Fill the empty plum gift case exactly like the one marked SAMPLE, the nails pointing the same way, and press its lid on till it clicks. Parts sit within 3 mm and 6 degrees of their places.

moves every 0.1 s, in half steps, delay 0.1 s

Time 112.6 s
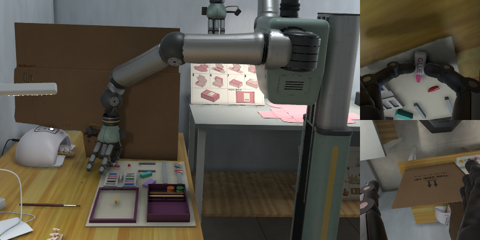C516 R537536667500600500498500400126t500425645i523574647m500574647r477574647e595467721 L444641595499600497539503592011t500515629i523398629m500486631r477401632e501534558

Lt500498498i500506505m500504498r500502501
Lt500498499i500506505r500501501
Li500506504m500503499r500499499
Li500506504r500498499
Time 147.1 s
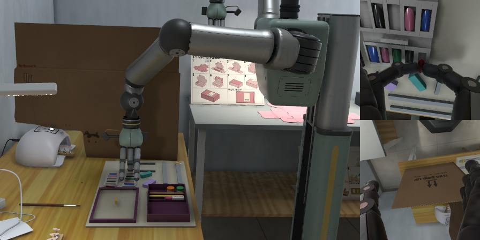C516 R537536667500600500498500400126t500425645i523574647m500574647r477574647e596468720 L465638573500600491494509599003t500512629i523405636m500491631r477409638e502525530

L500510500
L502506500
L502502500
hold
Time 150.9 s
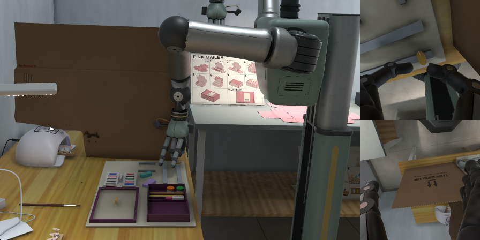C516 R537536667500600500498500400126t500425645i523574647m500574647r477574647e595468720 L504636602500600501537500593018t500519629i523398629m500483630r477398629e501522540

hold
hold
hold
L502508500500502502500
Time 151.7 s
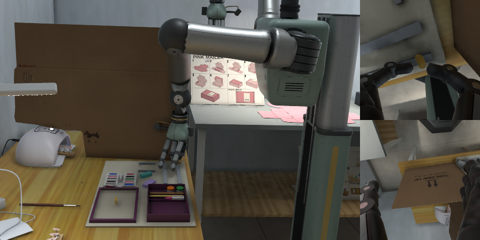C516 R537536667500600500498500400126t500425645i523574647m500574647r477574647e596468720 L504640602499600501537500593018t500519629i523398629m500483630r477398629e500525542

L500510498
hold
hold
Lt500498501m500501501
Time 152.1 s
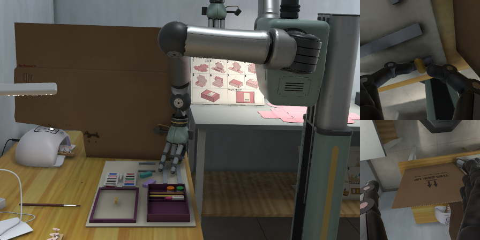C516 R537536667500600500498500400126t500425645i523574647m500574647r477574647e596468720 L504641602499600501537500593018t500518628i523398629m500483630r477398629e500526542

Lt500494501m500504501
hold
L502502498m500504500
Lt500497500m500505500
Lt500498500
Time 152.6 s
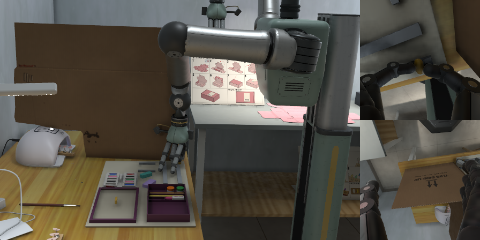C516 R537536667500600500498500400126t500425645i523574647m500574647r477574647e595468720 L504641603499600501537500593008t500513629i523398629m500487630r477398629e500526542

Lt500497500m500504500
Lt500501500m500501500r500501501
Lt500500499i500504504m500502498r500504504
Lt500499499i500506505m500504498r500505505
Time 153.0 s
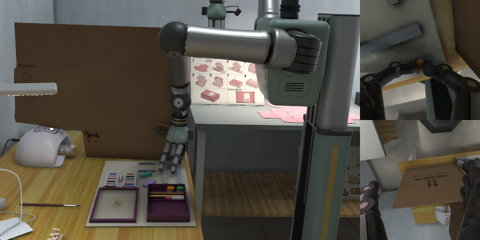C516 R537536667500600500498500400126t500425645i523574647m500574647r477574647e595468720 L504641603499600501537500593006t500513629i523398629m500489630r477398629e500526542

Li500506505m500503499r500506505
Lr500503503
Li500504503r500502502
Li500505503r500503502
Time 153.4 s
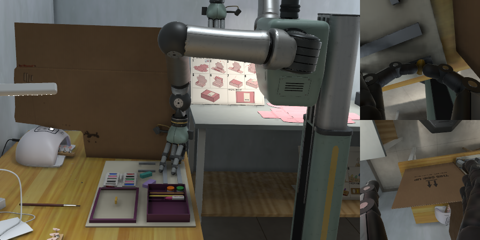C516 R537536667500600500498500400126t500425645i523574647m500574647r477574647e595468720 L504641603499600501537500593006t500513628i523403634m500489630r477403634e500526542

L502494498r500501501
L501484496i500505503
L489476483500496500500
L476472470500494500500
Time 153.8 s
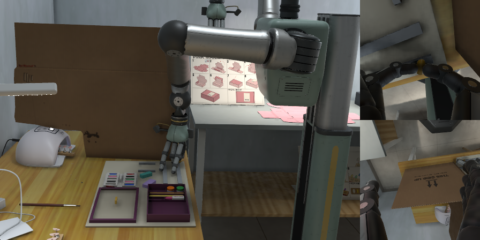C516 R537536667500600499498499400126t500425645i523574647m500574647r477574647e596468720 L503639601499600500537500593005t500513628i523408637m500490630r477405636e500524540

L458480460500490500500
L443490454498486500500
L431494452498482500500
L426494448498482502500
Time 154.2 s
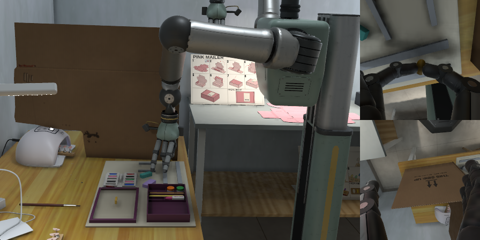C516 R537536667500600500498500400126t500425645i523574647m500574647r477574647e596468720 L491636592499600499527501596005t500512628i523409638m500490630r477404635e502522532

L427496444498482502500
L428498447498482502500
L426498446498482502500
L426498446498482502500
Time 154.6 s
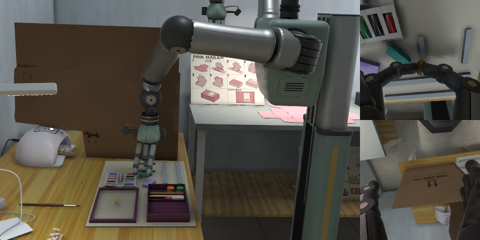C516 R537536667500600500498500400126t500425645i523574647m500574647r477574647e596468720 L475636580499600498514503599005t500512628i523409638m500490630r477404635e503522526

L425500444498482502500
L426500446498482502500
L430500449498484502500
L440500456498486502500e497522505
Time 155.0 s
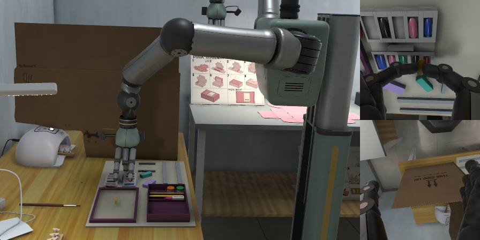C516 R537536667500600500498500400126t500425645i523574647m500574647r477574647e596468720 L458636568499600496501504600005t500512628i523409638m500490630r477404635e503524525

L453500465498488502500e497522505
L468500476500492500500
L484500488
L497498495
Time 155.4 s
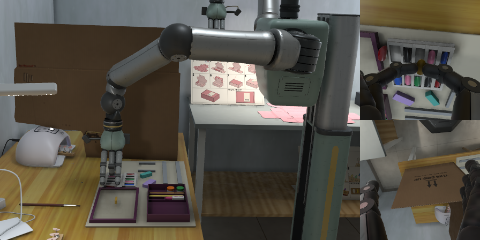C516 R537536667500600500498500400126t500425645i523574647m500574647r477574647e596468720 L450636563500600495495505600005t500512628i523409638m500490630r477404635e502527526

hold
L502498498
hold
L500508498500498502500
L498514498
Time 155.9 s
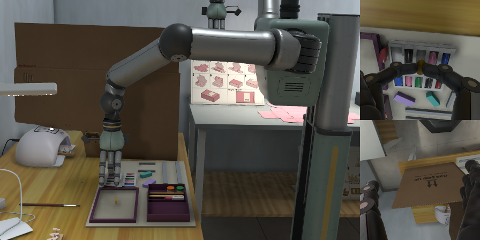C516 R537536667500600500498500400126t500425645i523574647m500574647r477574647e596468720 L450636562499600495494505600005t500512628i523409638m500490630r477404635e502527526

L500518498
L500516498502500502500
L502512498
L502506498
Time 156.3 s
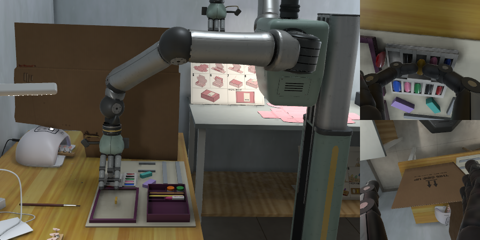C516 R537536667500600500498500400126t500425645i523574647m500574647r477574647e596468720 L450640562498600495494505600005t500512628i523409638m500490630r477404635e502529526

L502504500
hold
L502500498
hold
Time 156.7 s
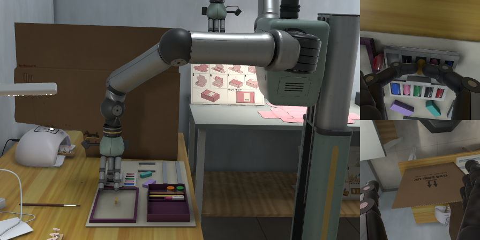C516 R537536667500600500498500400126t500425645i523574647m500574647r477574647e596468720 L450641562498600495494505600005t500512628i523408637m500490630r477404635e502530527

Lt500499500i500501501
Lm500501500
Lt500501500i500500499m500499500
Li500500499
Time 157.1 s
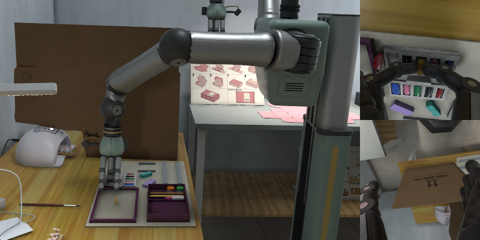C516 R537536667500600500498500400126t500425645i523574647m500574647r477574647e596468720 L450641562498600495494505600005t500512628i523408637m500490630r477404635e502530527

Lt500502500i500500499m500498500
Lt500502500i500501501
Li500499500
Li500500501m500499500
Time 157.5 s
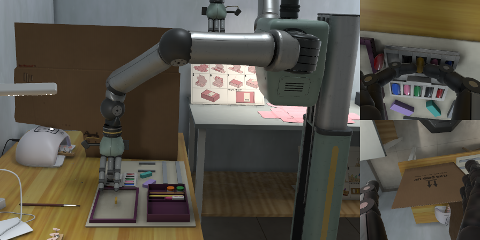C516 R537536667500600500498500400126t500425645i523574647m500574647r477574647e596468720 L450641562498600495494505600009t500514628i523407636m500488630r477404635e502530526

Li500501501
L502492498
L502484498
L500476498i500499500r500499499
L502474500i500494496m500499500r500496497
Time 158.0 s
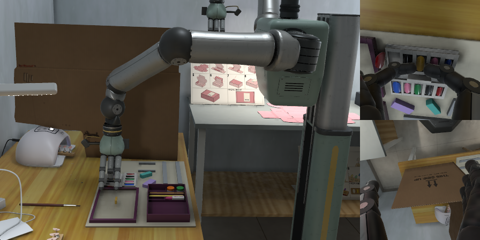C516 R537536667500600500498500400126t500425645i523574647m500574647r477574647e596468720 L450639562498600495494505600009t500514628i523408637m500487630r477404635e502528525

L502482500i500492495r500495496
Li500493494r500496497
Li500495496r500496496
Li500497497r500497497
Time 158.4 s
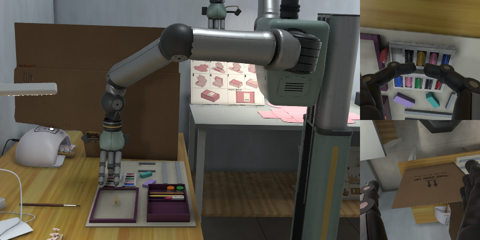C516 R537536667500600500498500400126t500425645i523574647m500574647r477574647e596468720 L450636562498600495494504600010t500514628i523400632m500487630r477401632e502527525

L502498498t500502501i500498498m500498500r500497497
L510496500498502498500t500506501i500499499m500495500
L520496501499502496500t500509501m500491500
L529498500t500509500
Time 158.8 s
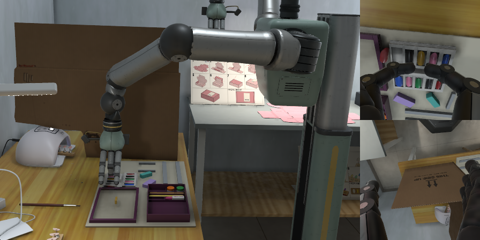C516 R537536667500600500498500400126t500425645i523574647m500574647r477574647e596468720 L451636562499600495495505600015t500517629i523398629m500484630r477398629e502526525

L531500501
L525502499
L516504500
L508508500
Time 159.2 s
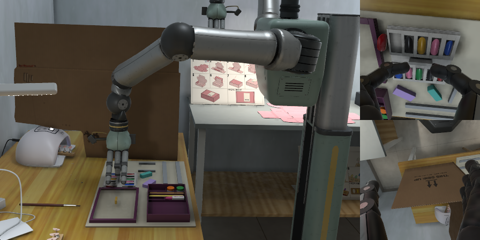C516 R537536667500600500498500400126t500425645i523574647m500574647r477574647e596468720 L457636563500600495495505600029t500524628i523398629m500478630r477398629e503526522

L504512499
L502514498
L502514500
L503508507
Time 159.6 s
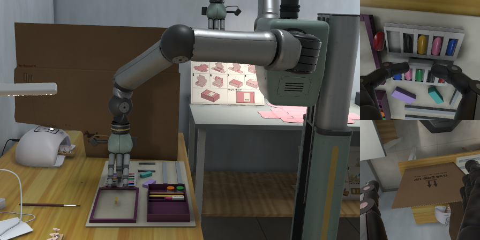C516 R537536667500600500498500400126t500425645i523574647m500574647r477574647e596468720 L457639563500600495495505600029t500524628i523398629m500477630r477398629e503528523

L502506511
L502506519t500502502
L501504523t500503503
L501502523t500501501m500499502
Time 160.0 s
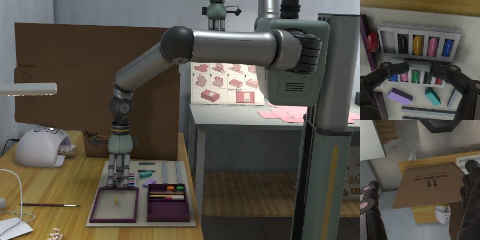C516 R537536667500600500498500400126t500425645i523574647m500574647r477574647e595468720 L457640566500600495494505600029t500524628i523398629m500477629r477398629e502528525

L502502519
L504500511
L504496501m500499503
L503488497
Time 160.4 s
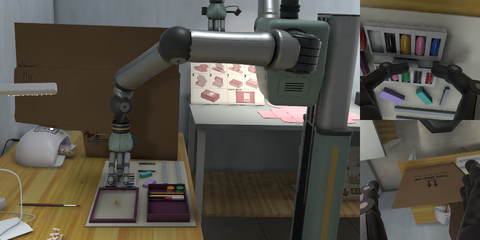C516 R537536667500600500498500400126t500425645i523574647m500574647r477574647e596468720 L457639569500600495495505600031t500525629i523398629m500477630r477398629e502528527

L502480492m500500502
L503478478m500501500
L503482458m500501499
L505488431
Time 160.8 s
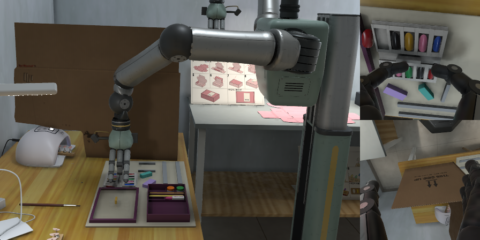C516 R537536667500600500498500400126t500425645i523574647m500574647r477574647e596468720 L457636566500600495495505600031t500525629i523398629m500477632r477398629e503526522

L506490411m500500499
L507494399
L505496395
L505498397e529510435
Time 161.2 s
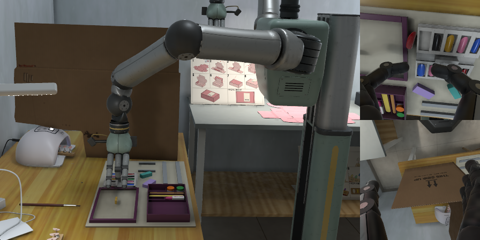C516 R537536667500600500498500400126t500425645i523574647m500574647r477574647e596468720 L458634546500600495495505600030t500525629i523398629m500477631r477398629e509523508

L507500399
L506502409
L505502431
L503502451
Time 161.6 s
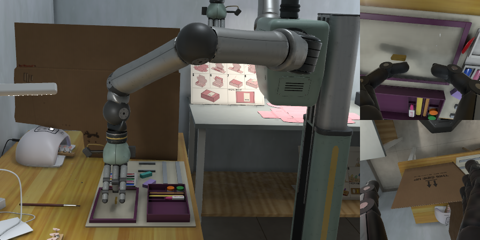C516 R537536667500600500498500400126t500425645i523574647m500574647r477574647e596468720 L459635526500600495495505600030t500525629i523398629m500477631r477398629e515525496

L503502470
L503500486
hold
hold
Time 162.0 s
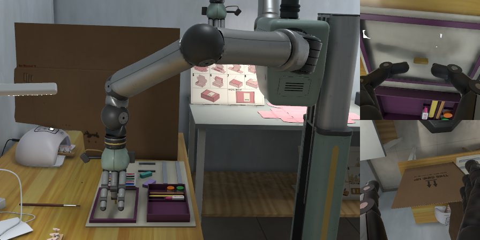C516 R537536667500600500498500400126t500425645i523574647m500574647r477574647e595468720 L460635520500600495495505600030t500525629i523398629m500477631r477398629e517525494

hold
hold
hold
L500498502
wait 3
L504508501500498500500
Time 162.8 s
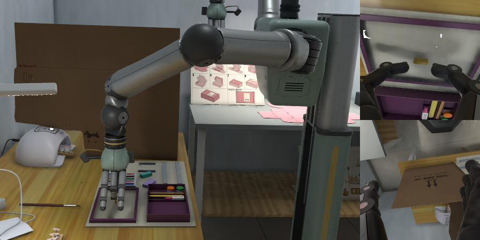C516 R537536667500600500498500400126t500425645i523574647m500574647r477574647e595468720 L459635520500600495495505600030t500525629i523398629m500477631r477398629e516525495

L506518499502498500500
L504518499
L502514498
L502506492
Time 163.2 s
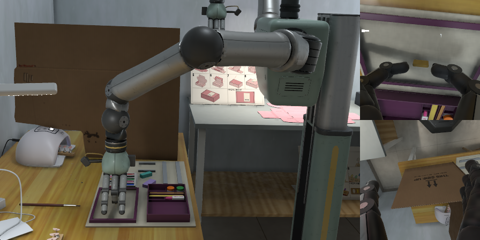C516 R537536667500600500498500400126t500425645i523574647m500574647r477574647e596468720 L460639520500600496494504600030t500525629i523398629m500477631r477398629e516527494

L502500484e507512489
L503498476
L504500474
L502498472
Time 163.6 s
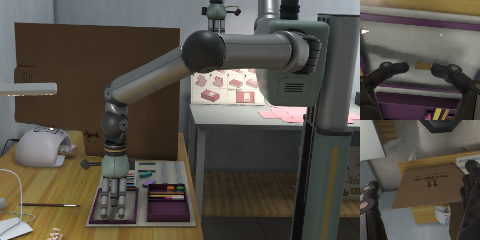C516 R537536667500600500498500400126t500425645i523574647m500574647r477574647e596468720 L460640516500600496494504600030t500525629i523398629m500477631r477398629e518529492

L502498472
L503498476
L504498482
L502494490
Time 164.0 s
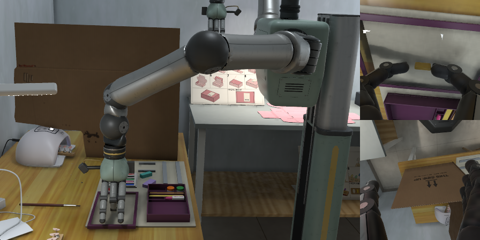C516 R537536667500600500498500400126t500425645i523574647m500574647r477574647e596468720 L461640511500600496494504600030t500525629i523398629m500477631r477398629e520529490

L500490498t500499500
L501482504
L503476507
hold
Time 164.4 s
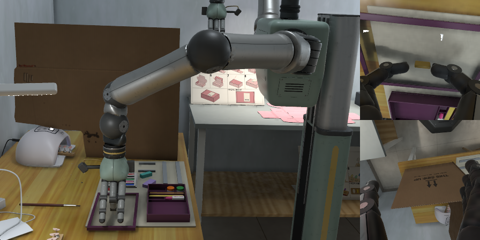C516 R537536667500600500498500400126t500425645i523574647m500574647r477574647e596468720 L460637510500600496494504600030t500524629i523398629m500477631r477398629e520527489

L502494502
hold
hold
L506498520500496500500t500499500m500502500
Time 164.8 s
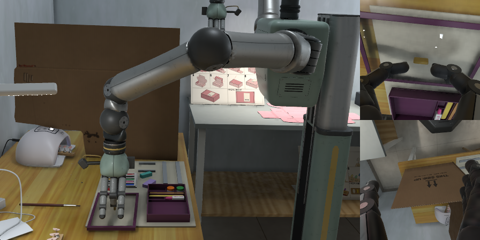C516 R537536667500600500498500400126t500425645i523574647m500574647r477574647e596468720 L460636511500600496494504600030t500524629i523398629m500477631r477398629e520527489

L513498540500490500500t500496500m500505500
L521498562500482500500m500505500
L525498581500476500500t500496500m500505500
L528496594500472500500t500497500
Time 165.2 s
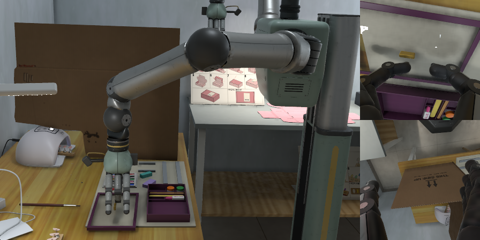C516 R537536667500600500498500400126t500425645i523574647m500574647r477574647e596468720 L463636521500600496484504599023t500521629i523398629m500481631r477398629e518528492

L530496603500470500500t500501499m500502499
L530498603500472500500t500500499i500504504m500503498r500504503
L531498606502472500500t500499500i500499500m500501500r500499500
L530498603502470500500t500499500i500501500m500502500r500499500
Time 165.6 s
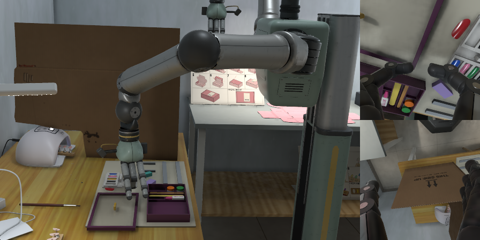C516 R537536667500600500498500400126t500425645i523574647m500574647r477574647e596468720 L469636543501600496463504593019t500521629i523398630m500484630r477399630e513530500

L530498603500470500500t500498499i500502501m500502499r500503503
L529498597500472500500t500499500i500499499m500499500r500499500
L527498590502474500500t500499500i500496496
L519498568502480500500i500496496m500498501r500497497e481496547
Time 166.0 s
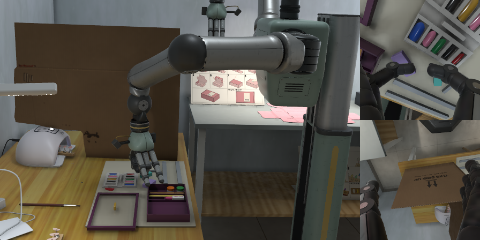C516 R537536667500600500498500400126t500425645i523574647m500574647r477574647e596468720 L475635565502600497444503583016t500519629i523402633m500485630r477400631e507533511

L516498547500486500500t500499500i500496496e484484542
L507498522i500498498e490484524
Li500498498e496496507
hold
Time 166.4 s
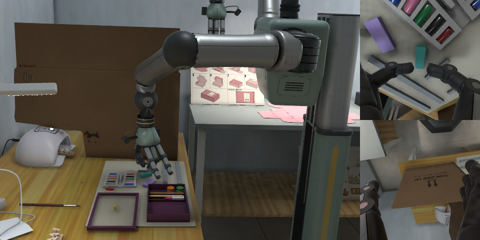C516 R537536667500600500498500400126t500425645i523574647m500574647r477574647e595468720 L477635574502600497437503577017t500519629i523403634m500484630r477398629e504530517

Li500498498
L502498498
Li500496497
L504504499
